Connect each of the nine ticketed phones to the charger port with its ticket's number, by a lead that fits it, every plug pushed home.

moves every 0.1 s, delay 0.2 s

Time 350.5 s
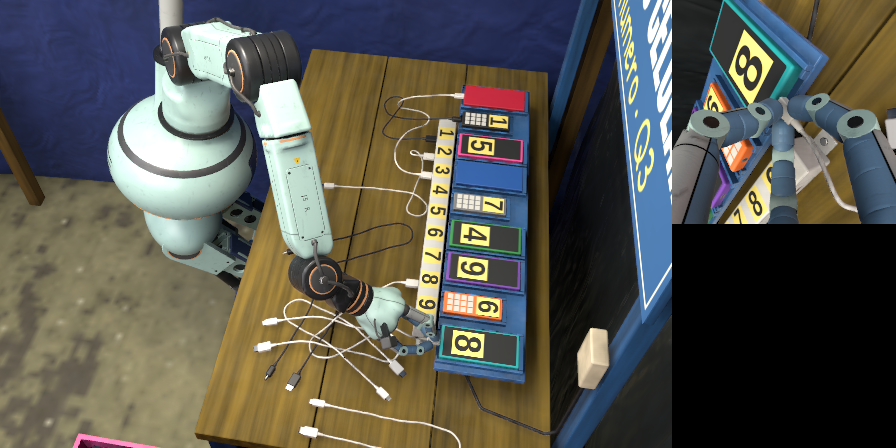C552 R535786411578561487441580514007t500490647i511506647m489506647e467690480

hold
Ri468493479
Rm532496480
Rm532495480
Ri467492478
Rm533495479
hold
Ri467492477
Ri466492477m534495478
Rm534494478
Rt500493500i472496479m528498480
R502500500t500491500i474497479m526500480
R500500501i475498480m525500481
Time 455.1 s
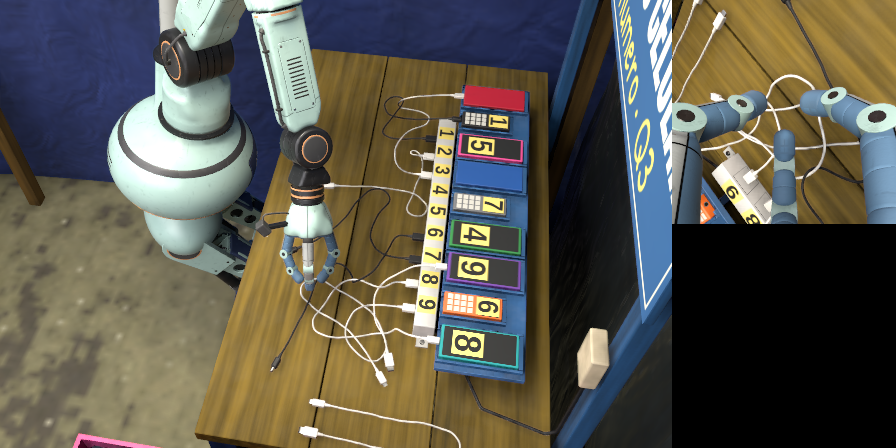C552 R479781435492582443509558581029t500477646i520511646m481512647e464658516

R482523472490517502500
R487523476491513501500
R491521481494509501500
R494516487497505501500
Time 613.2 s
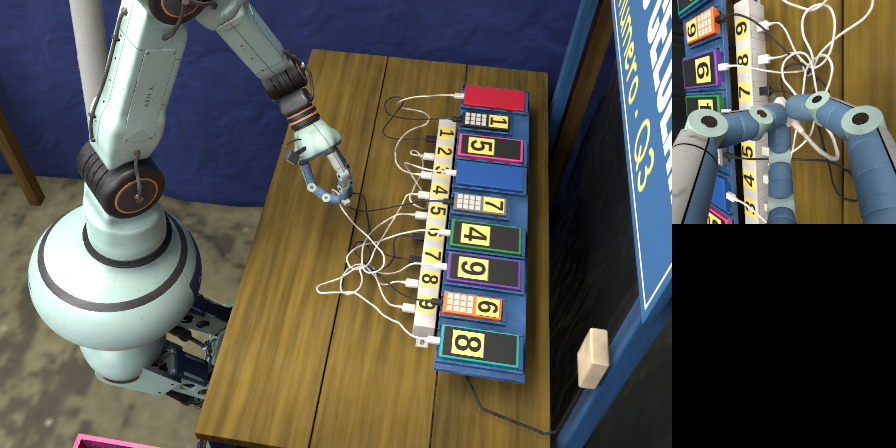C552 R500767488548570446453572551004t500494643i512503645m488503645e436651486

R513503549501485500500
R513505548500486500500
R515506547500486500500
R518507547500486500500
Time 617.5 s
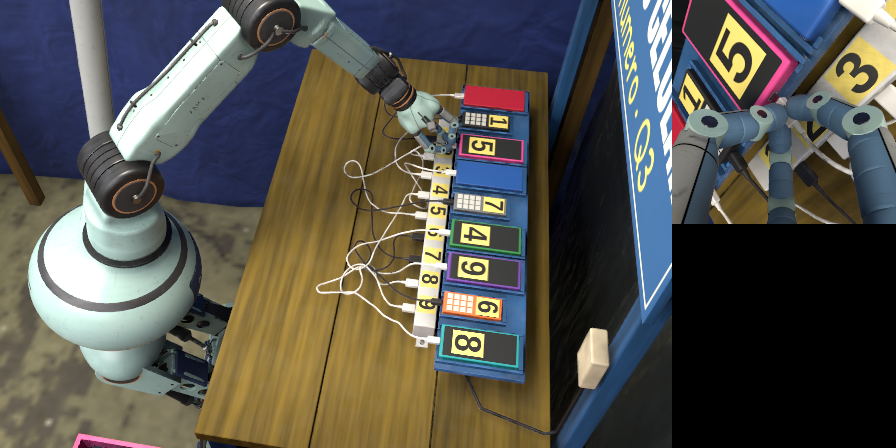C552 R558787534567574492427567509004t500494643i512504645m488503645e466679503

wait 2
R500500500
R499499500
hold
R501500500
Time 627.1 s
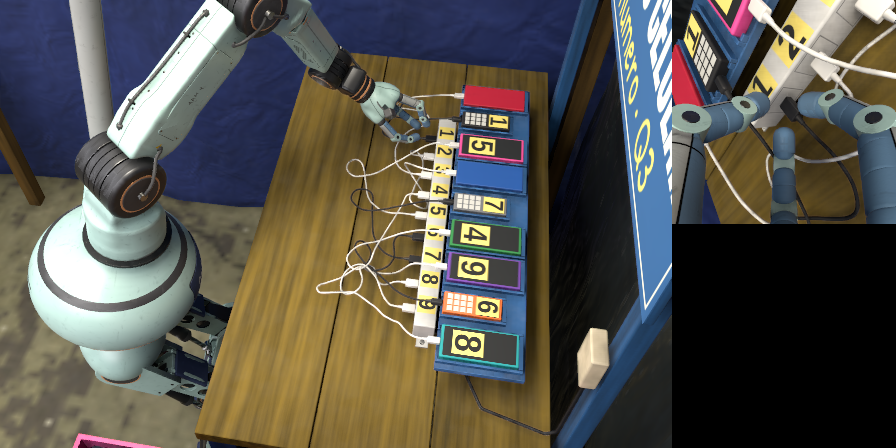C552 R543790548578562489439579508024t500479647i518510646m483510646e461683515

R509511509
R506510508
R503510506
R501509503
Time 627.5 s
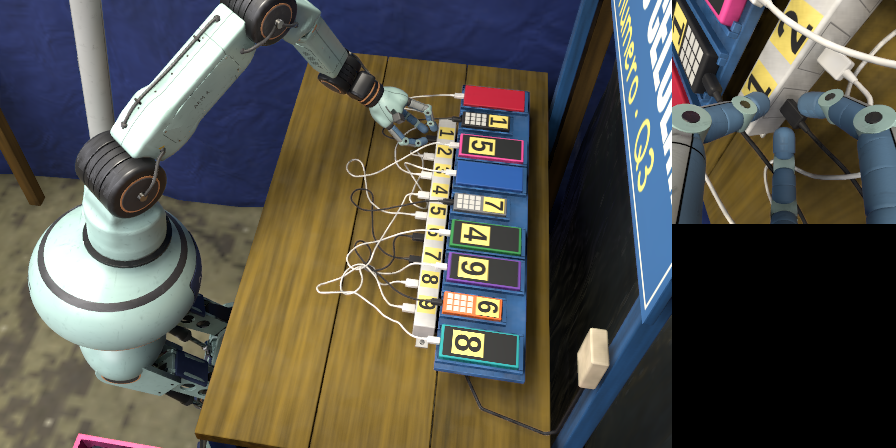C552 R548796551578562489439579508024t500479647i518510646m483510646e464689518

R500507501
hold
hold
hold
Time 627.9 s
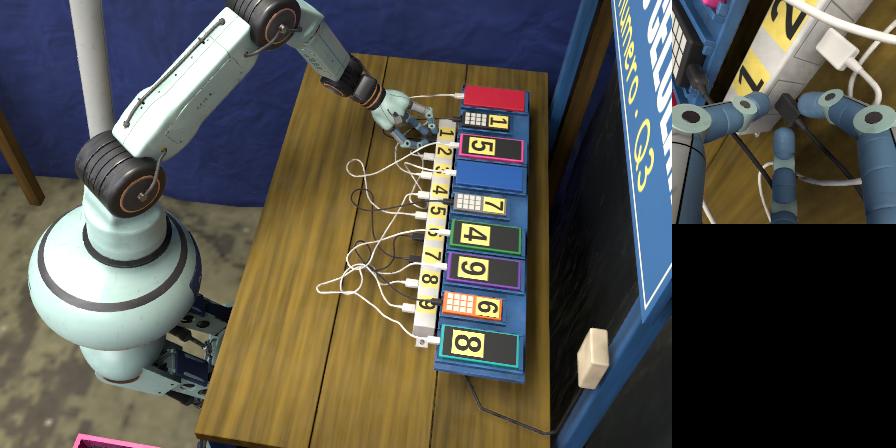C552 R548799552578561490439579508025t500478647i518510646m483510646e465691519

R502501500i495497500m504498500
R504501500i492495500
R504502500i496498500m504497500
Ri499499500m501499500
R503503500t500504499i495497497m505497498
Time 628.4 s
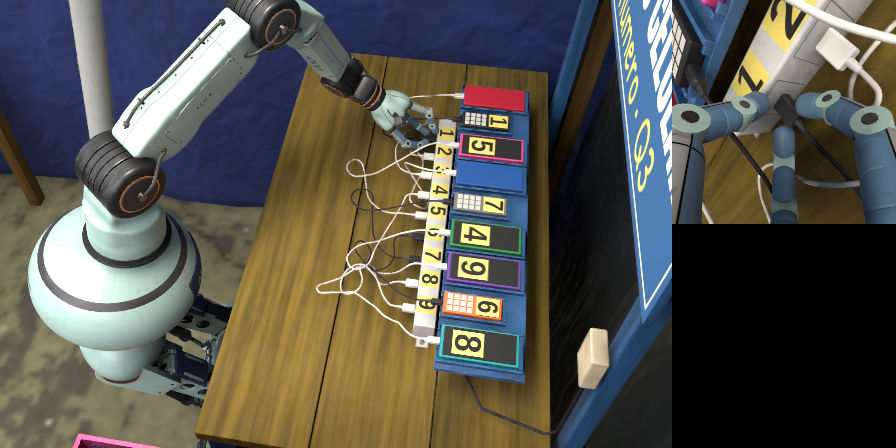C552 R549799552578561490439579508021t500480646i515509647m485509647e465692519

Rt500506498i492495496m508496496
Rt500506498i492495496
Rt500507498i491495496m508496496
Rm509496496
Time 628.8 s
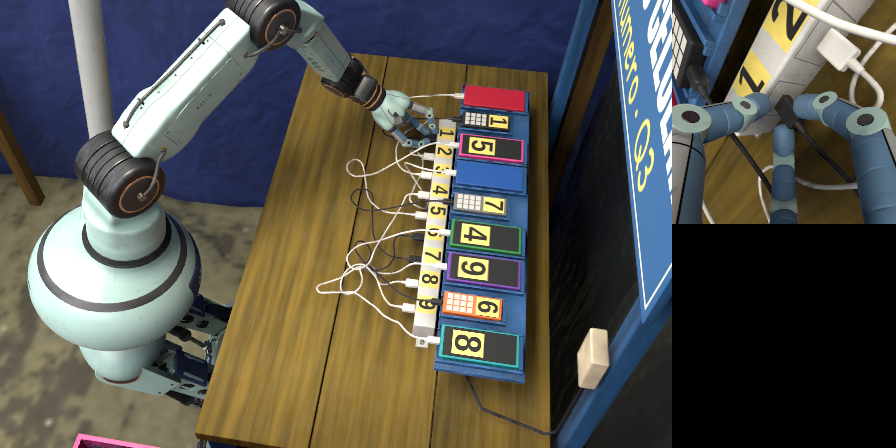C552 R549799552578561489439579508019t500480646i514508647m486508647e465692519

hold
hold
hold
hold
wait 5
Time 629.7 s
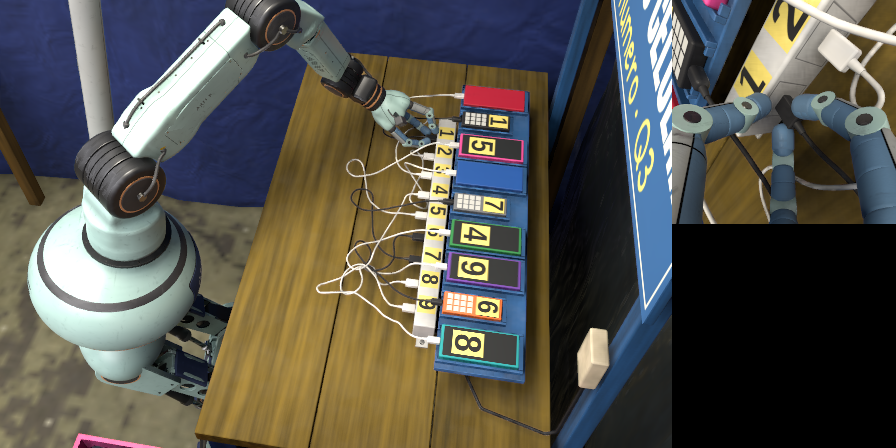C552 R549799552579561489440579508018t500481646i514507646m486507646e465692519

R501503500
R500503500
R500503500t500507497i491496496
R499502500
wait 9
R499502500500500498500t500511495i487494493m513494493
R498502501499500496500t500514494i484492491m517492491
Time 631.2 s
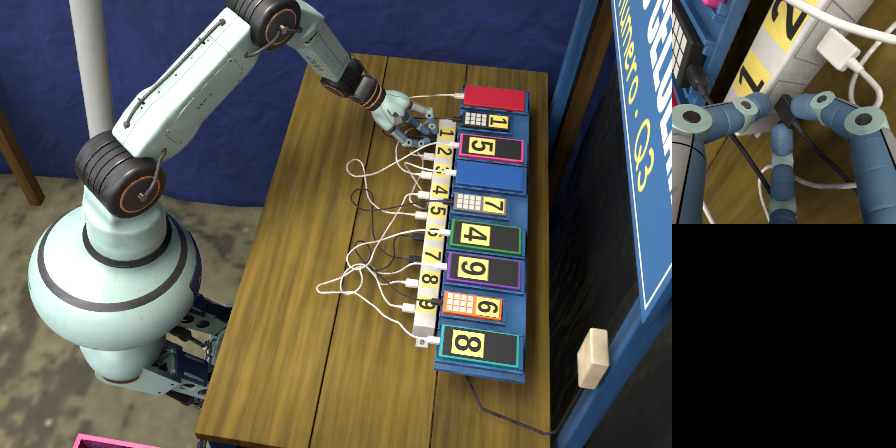C552 R549799552578561489439579508018t500480647i514507646m486507646e465691519

R498502501499500495500
R499501500499500494500i483493491
R499499500499499494500t500503499i482494491m517495491
R499499500500499496500
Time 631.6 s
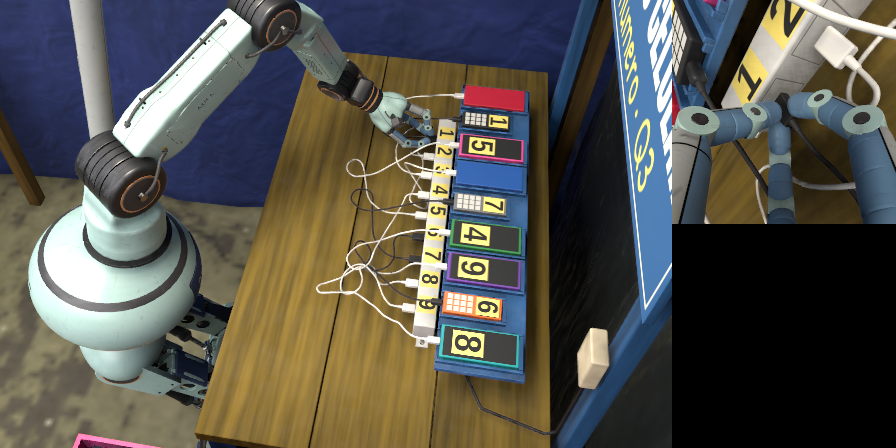C552 R548799552582556489444583507007t500493641i514503646m487503645e465694521

R499499500500500498500
Rm518495491
Rt500501500i482494490
hold
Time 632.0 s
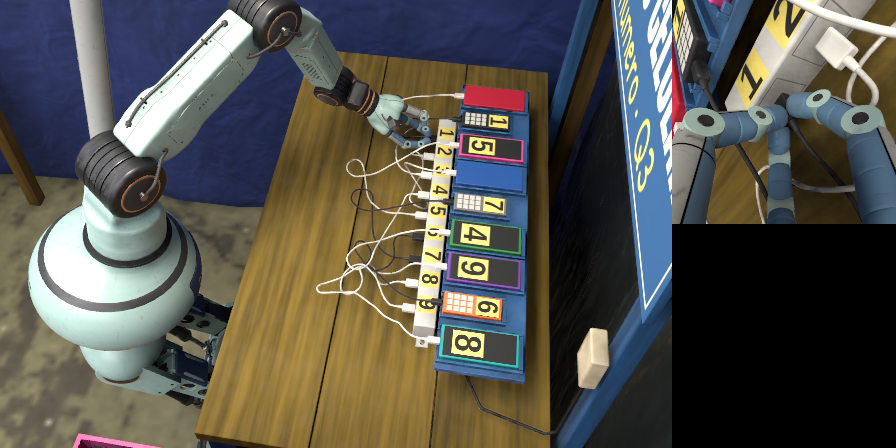C552 R548799552585552489449586506006t500494641i513503646m486503646e465695522

hold
Ri481494490m518494490
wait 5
R500500500
R500501500
hold
R499501501m519495491
hold
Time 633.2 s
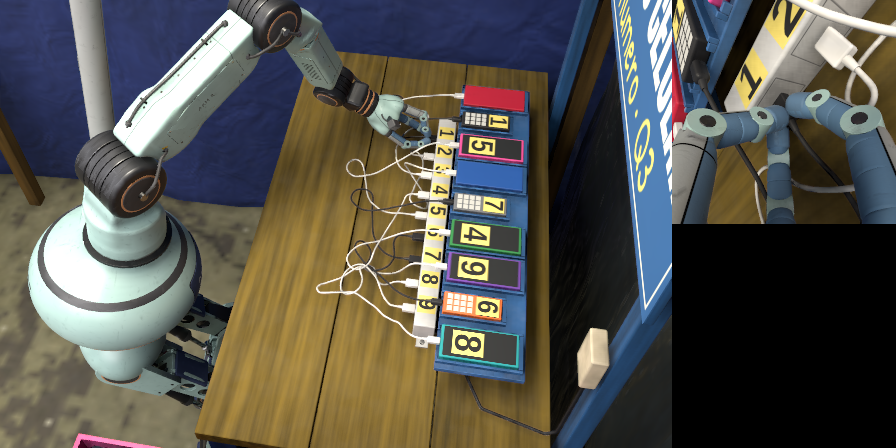C552 R548800552585552489449586506005t500495641i513502646m486502646e465695522

R498500500t500501500
hold
Ri481495490m519496490
hold
Rt500502499
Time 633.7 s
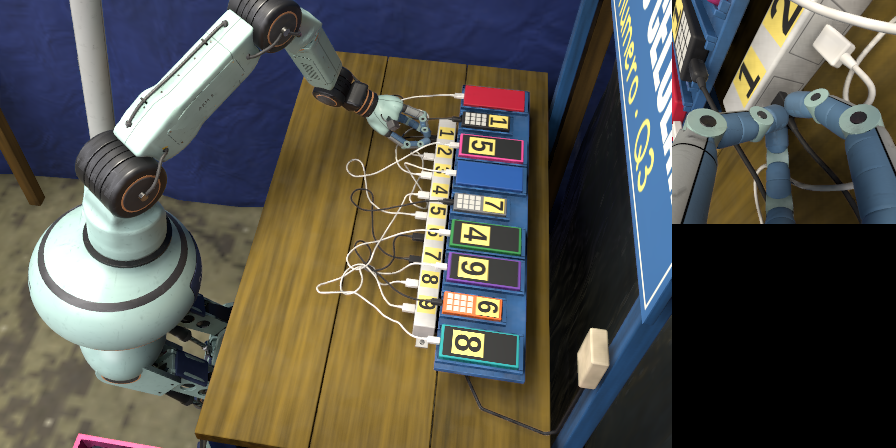C552 R548800552585552489449586506005t500495641i513501646m486501646e465695522

Ri480495490
R499500500
R499501500
R499502501
Rm520496490
hold
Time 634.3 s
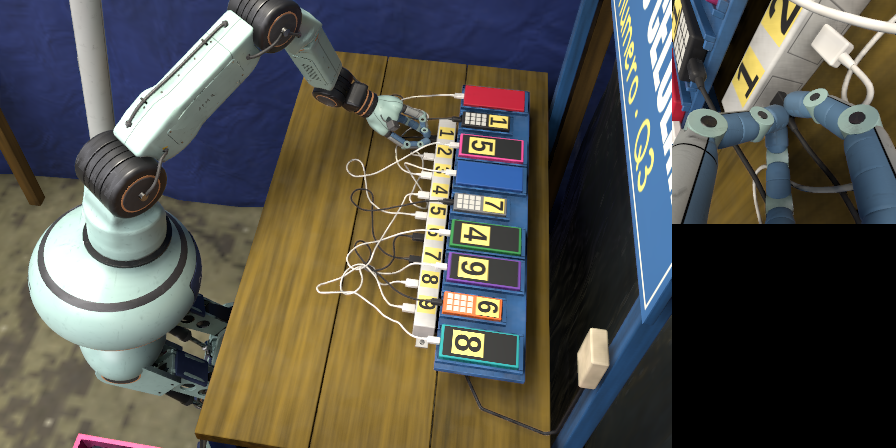C552 R548800552585552489449586506005t500495641i513501646m486501646e465695522

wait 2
R499499500
R498499500
hold
R498499501
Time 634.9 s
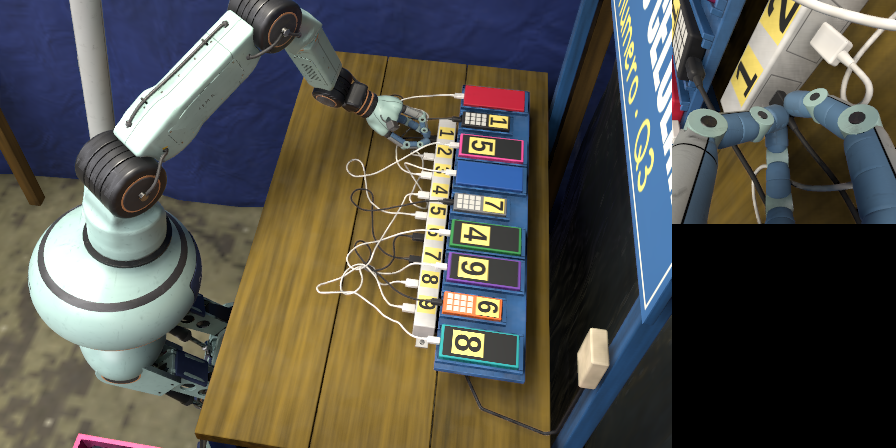C552 R547800552585552489449586506005t500495641i514501646m487501646e465695522

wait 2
R499499500t500506497i474492485m525493485
R501500500t500507496i473491484m526492484
R503500500t500507496
R504500499
R505500499t500505497i474492485m525493485
R506500499i475492486m525493486
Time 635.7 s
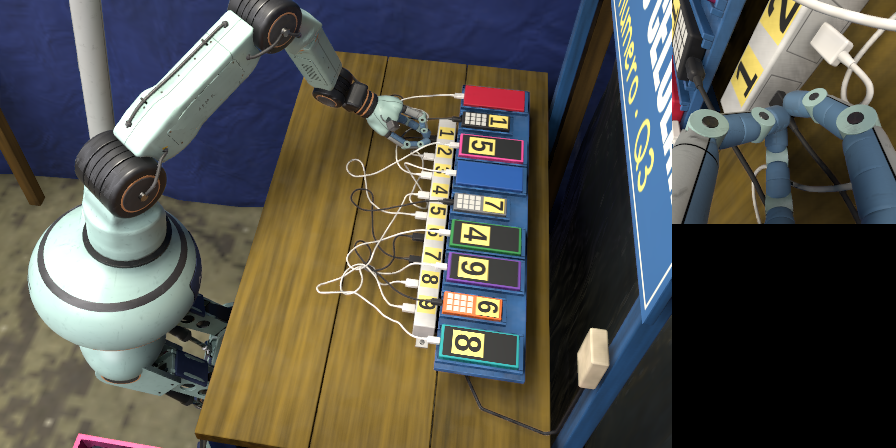C552 R548800552585552489448585506004t500497641i513501646m487500646e465696522

Rt500504498i476493486m524493486
hold
hold
Rt500510494i468488478m531489478
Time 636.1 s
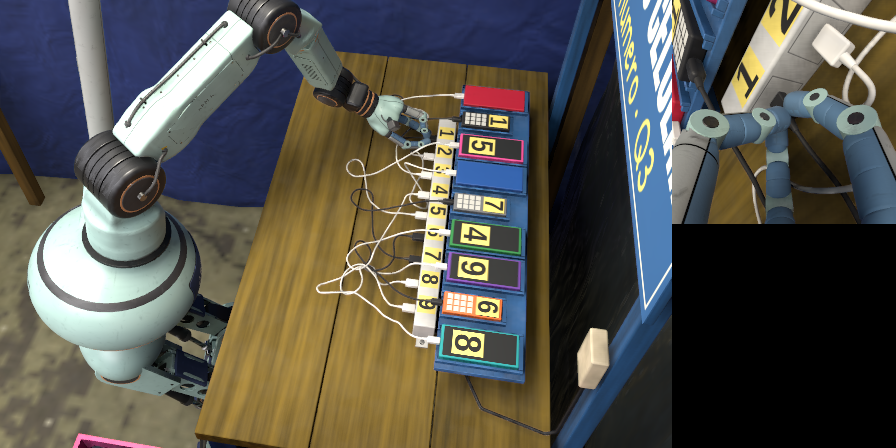C552 R548800552585552489448585506003t500497641i513501646m487501646e465696522

Rt500512492i466487474m534487475
R506501499t500512492
R507501499
hold
R508500499i466487475
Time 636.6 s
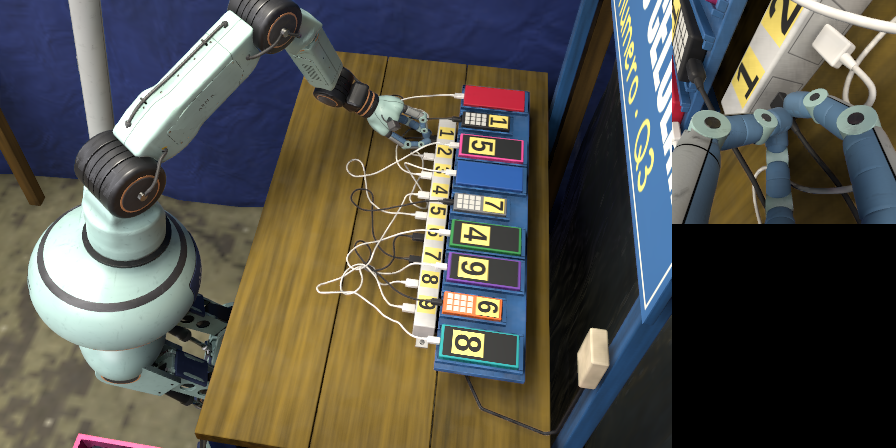C552 R548800552585552489448585506002t500498640i513501646m487500646e465696522

hold
Rt500510493
hold
hold
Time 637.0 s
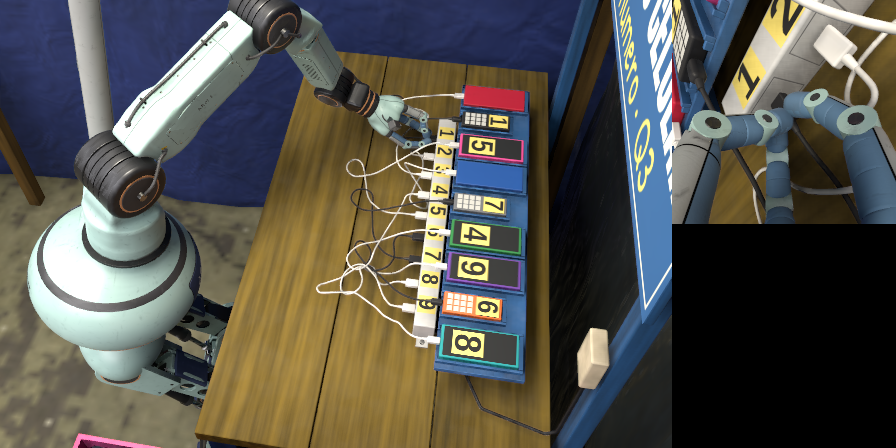C552 R548800552585552489448585506002t500499640i513501646m487500646e465696522

R503501499t500508495i470487478m530487478
R499500500t500498501i482494490m517494490
R499500500t500486505i499503498m501504498
Rt500483506i506507501m495508501
R500500500t500482506i506508501m495509501
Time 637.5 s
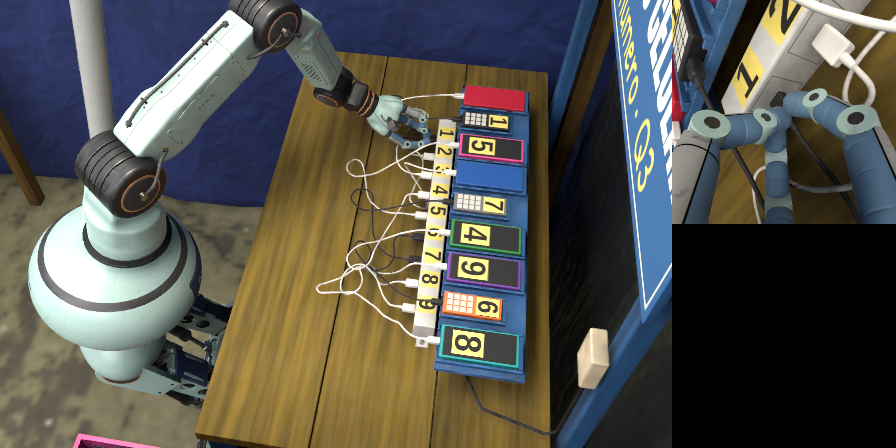C552 R548800552585552489448585506006t500495641i513501646m486500646e465695522

Rt500492503i505508501m496508501
Ri501505500m499506500
Rm500503500
Rt500500499i499501500m501501500
